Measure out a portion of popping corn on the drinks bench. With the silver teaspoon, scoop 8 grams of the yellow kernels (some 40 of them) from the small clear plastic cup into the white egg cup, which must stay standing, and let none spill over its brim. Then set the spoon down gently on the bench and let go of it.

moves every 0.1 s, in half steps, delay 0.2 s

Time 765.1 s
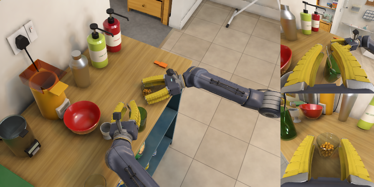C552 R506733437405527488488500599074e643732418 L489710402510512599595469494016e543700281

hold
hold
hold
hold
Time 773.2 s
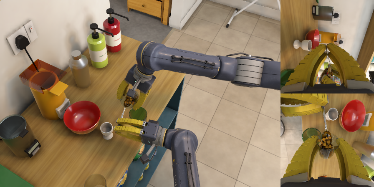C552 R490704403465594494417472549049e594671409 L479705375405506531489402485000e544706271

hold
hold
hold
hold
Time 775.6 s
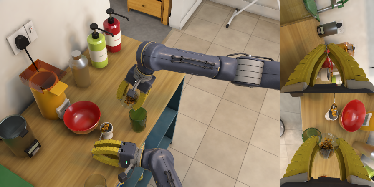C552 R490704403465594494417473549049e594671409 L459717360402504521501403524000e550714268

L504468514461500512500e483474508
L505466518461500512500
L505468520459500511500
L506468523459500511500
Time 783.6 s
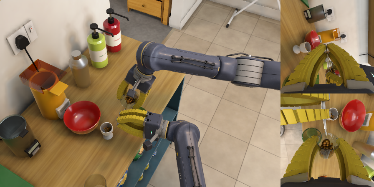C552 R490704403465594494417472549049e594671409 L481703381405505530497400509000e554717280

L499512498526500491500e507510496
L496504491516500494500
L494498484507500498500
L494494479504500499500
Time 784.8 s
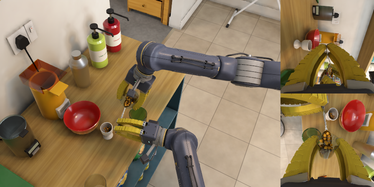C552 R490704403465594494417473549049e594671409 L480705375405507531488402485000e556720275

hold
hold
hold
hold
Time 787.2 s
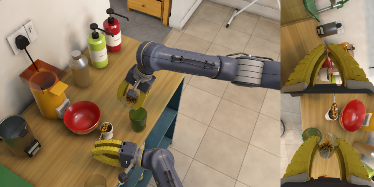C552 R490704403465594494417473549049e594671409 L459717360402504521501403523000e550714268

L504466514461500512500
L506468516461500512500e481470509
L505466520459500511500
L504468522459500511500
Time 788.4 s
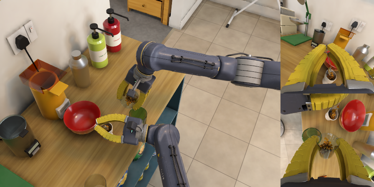C552 R490704403465594494417472549049e594671409 L463697374402497520519460590000e541698278

hold
L498496499
hold
hold
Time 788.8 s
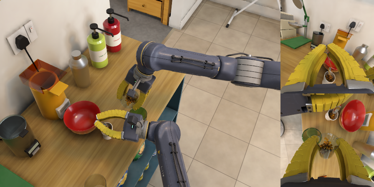C552 R490704403465594494417473549049e594671409 L463694374402497521520462590000e541697278

hold
hold
hold
L497492489511500497500
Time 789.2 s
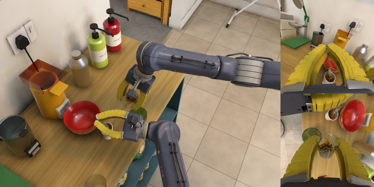C552 R490704403465594494417473549049e594671409 L463694374402497521520462590000e541697278

L498484479525500493500
L511476476534502489500e498502472
L528470481537504488500
L540466485539506488500
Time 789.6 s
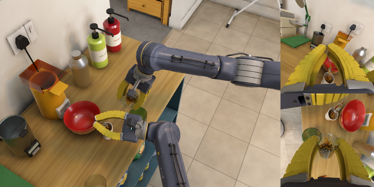C552 R490704403465594494417473549049e594671409 L463692371402498521519450585000e540698274

L545464488541506487500
L549468498541506487500e506514485
L548478508534506491500
L537500523516504496500
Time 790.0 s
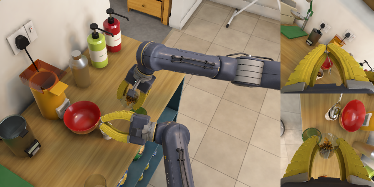C552 R490704403465594494417473549049e594671409 L472684368403502525516426565000e541701269

L524516538498502501500
L518524545491500504500
L515522542493500504500e508504536
L513520535498500501500e506504529
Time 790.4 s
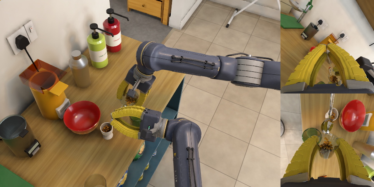C552 R490704403465594494417473549049e594671409 L479685374404501528516420558000e544704275

L511522526502500499500e510508524
L508528517514500494500
L504534509524502490500
L501536502531502488500
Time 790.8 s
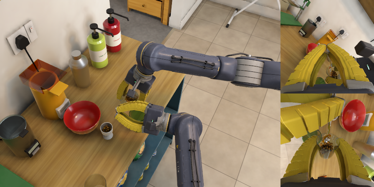C552 R490704403465594494417473549049e594671409 L482689381404501528516419557000e546706281

L501536498533500487500
L499534496533500487500e518526497
L497532495535500487500e514522494
L499530496535500487500
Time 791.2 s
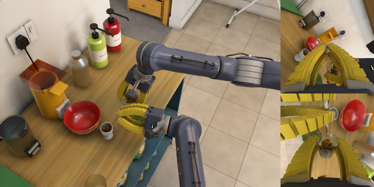C552 R490704403465594494417473549049e594671409 L482697382404503529508407536000e551713281

L500528500535500487500
L501526502535500487500
L503524505533500487500
L502518501531500488500e512514501
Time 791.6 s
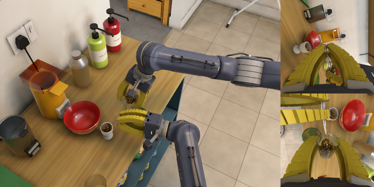C552 R490704403465594494417472549049e594671409 L482703381405505530498400510000e555718281

L501510498526500491500
L495504488516500494500
L494498484
L493494481502500499500
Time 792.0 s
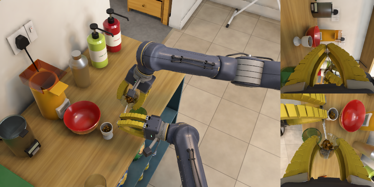C552 R490704403465594494417472549049e594671409 L482706381405506531490401489000e558721280

L493494481502500499500
L493492481504500499500
L494494484
L496498491
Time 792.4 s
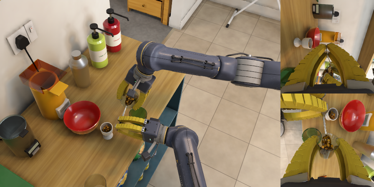C552 R490704403465594494417472549049e594671409 L480705377405506531489402486000e557721277

L499500498
hold
hold
hold
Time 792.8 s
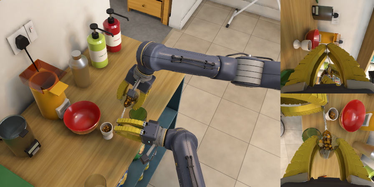C552 R490704403465594494417473549049e594671409 L480705375405506531489402485000e557721276

hold
hold
hold
hold
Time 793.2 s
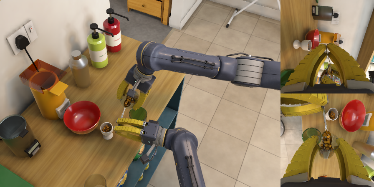C552 R490704403465594494417473549049e594671409 L480705375405506531489402485000e557721276

L499490498489500503500
L497480495474500509500e479478492
L497470495461500514500e470466489
L499464496453500518500e469462493
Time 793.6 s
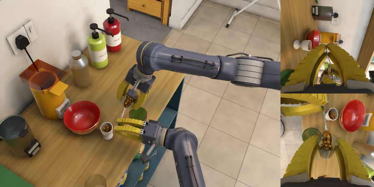C552 R490704403465594494417473549049e594671409 L480703375405506531491401491000e555719275

L501460502451500519500e471462500
L502462507449500518500e472462504
L504464514451500517500e474462511
L506468521454500516500e478464517
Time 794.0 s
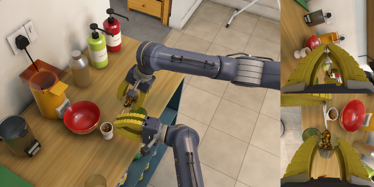C552 R490704403465594494417473549049e594671409 L480696375404504529504403526000e548711275

L509480528463500514500e487474523
L512494531474500509500e495486526
L508514521498500501500
L505530512517500492500
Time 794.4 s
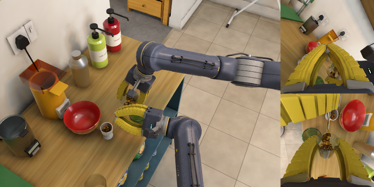C552 R490704403465594494417473549049e594671409 L481690380404501528514417554000e545705279

L501538502529500488500
L499536496533500487500e518528495
L498534493535500487500e517526490
L498532493535500487500e519528493
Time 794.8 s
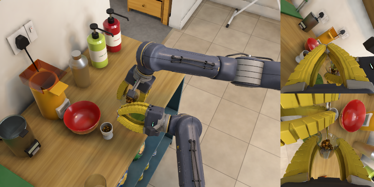C552 R490704403465594494417473549049e594671409 L482695382404503528509409541000e549710281

L499532498535500487500e520528495
L502530501535500487500e521526500
L503526503536500485500e520524502
L503522505535500487500e520524504
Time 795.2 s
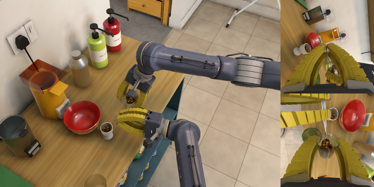C552 R490704403465594494417472549049e594671409 L482702381404504529500401516000e553716280

L499518502530500490500e516518501
L499512496526500491500
L497502489516502494500
L494496484
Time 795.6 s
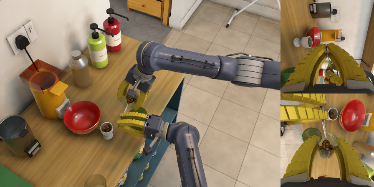C552 R490704403465594494417472549049e594671409 L482706381405506530491401492000e557720281

L491494481502500499500
L493494481
L495494482502500499500
L494494486504500499500
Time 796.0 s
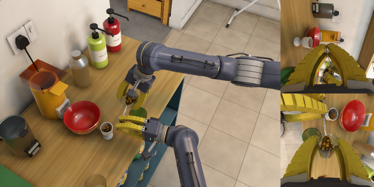C552 R490704403465594494417472549049e594671409 L481705378405506531489402486000e556721277

L495496490
hold
hold
hold
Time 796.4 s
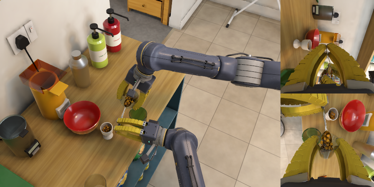C552 R490704403465594494417473549049e594671409 L480705375405506531488402485000e556721275

hold
hold
hold
hold
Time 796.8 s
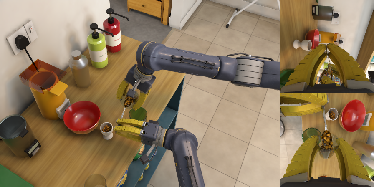C552 R490704403465594494417473549049e594671409 L480705375405506531489402485000e556721275

hold
hold
L497500489
L490500476e493496475
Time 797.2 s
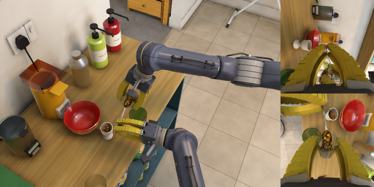C552 R490704403465594494417473549049e594671409 L480705375405506531489402485000e556721275

L485502460e490494462
L480508453498498499500e494496457
L474524459498496501500
L472536473498496501500
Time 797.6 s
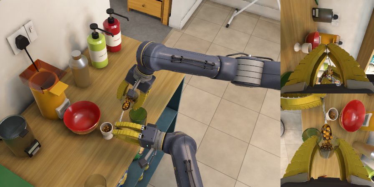C552 R490704403465594494417472549049e594671409 L477705369405506531489402485000e555720268

L473546484496494501500
L476548489493494502500
L478550491495494503500e506508508
L476550491496494501500e504504507
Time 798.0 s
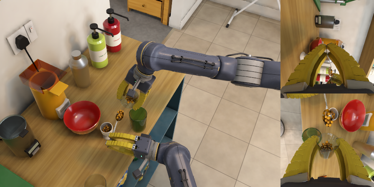C552 R490704403465594494417472549049e594671409 L471713363404506527490401487000e557722267

L467542486496494501500e500500508
L459530484496496501500
L461510484489498503500
L470492487480500505500
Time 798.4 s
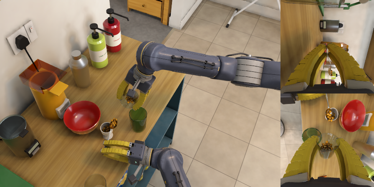C552 R490704403465594494417472549049e594671409 L465723361403506523492401491000e557722269

L486476492469500508500
L495468496462500510500
L499464502459500511500e477472493
L501464504459500511500e476470497
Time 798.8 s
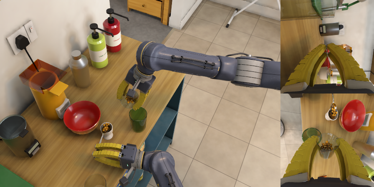C552 R490704403465594494417473549049e594671409 L460720359402505522497400509000e553718268

L504464507459500511500e479472500
L503466511459500511500e480474505
L502466513459500511500e481474507
L504466516459500511500e483474510
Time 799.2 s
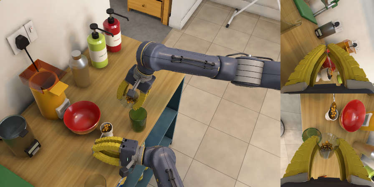C552 R490704403465594494417473549049e594671409 L460713360402503520505408539000e548712267

L506466521461500512500e483474514
L508468523462500510500e485474516
L507470527459500511500e486474519
L508470529457500512500e485472523
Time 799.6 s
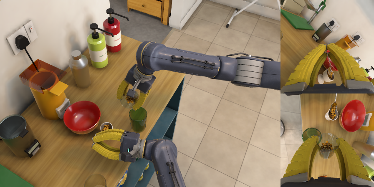C552 R490704403465594494417473549049e594671409 L461705364402500520513425565000e545706270

L509472534457500512500e486472525
L509472534457500510500e488472528
L507476527469500508500e490478520
L504478516484500504500e492484512
